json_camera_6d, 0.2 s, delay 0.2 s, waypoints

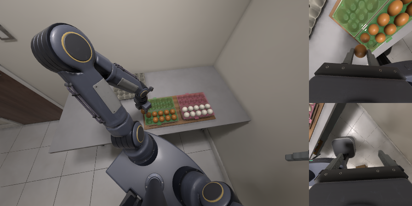R 529 223 345, 0 53 85, 82 49 -30, 110. L -74 48 709, 0 52 85, 74 58 -35, 39. Base. Head 35 58. Camera 1567, 0 -53 -85
{"right": {"position": [0.529, 0.223, 0.345], "rotation": [0.574, -0.694, 0.434, 0.819, 0.487, -0.303], "gripper": 0.110}, "left": {"position": [-0.074, 0.048, 0.709], "rotation": [0.675, -0.628, 0.387, 0.738, 0.577, -0.351], "gripper": 0.039}, "base": [0.000, 0.000, 0.000], "head": [0.611, 1.013]}

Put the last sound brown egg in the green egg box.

{"right": {"position": [0.528, 0.222, 0.346], "rotation": [0.574, -0.695, 0.433, 0.819, 0.487, -0.303], "gripper": 0.110}, "left": {"position": [-0.038, 0.090, 0.702], "rotation": [0.597, -0.682, 0.423, 0.802, 0.503, -0.322], "gripper": 0.038}, "base": [0.000, 0.000, -0.001], "head": [0.599, 1.012]}
